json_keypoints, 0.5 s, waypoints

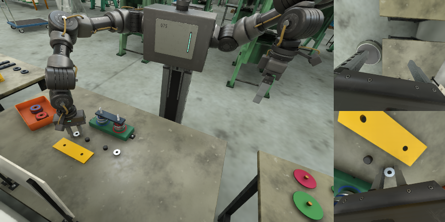R 618 -296 14, 0 1 -100, 61 -79 -1, 27. L 440 389 338, 0 0 -100, 96 -28 0, 110. Base. Camera 981 189 612, -74 -16 -65, -29 95 10
{"right": {"points": [618.8, -296.6, 133.6, 604.0, -277.2, 13.8, 632.8, -314.5, 13.4]}, "left": {"points": [440.4, 389.1, 458.3, 502.6, 371.1, 338.2, 377.8, 407.1, 338.4]}, "base": [0.0, 0.0, 0.000]}

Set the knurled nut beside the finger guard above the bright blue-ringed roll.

{"right": {"points": [618.0, -296.8, 154.4, 611.0, -288.2, 34.5, 623.9, -304.0, 34.3]}, "left": {"points": [440.4, 389.1, 458.1, 502.7, 371.1, 338.0, 377.8, 407.1, 338.2]}}
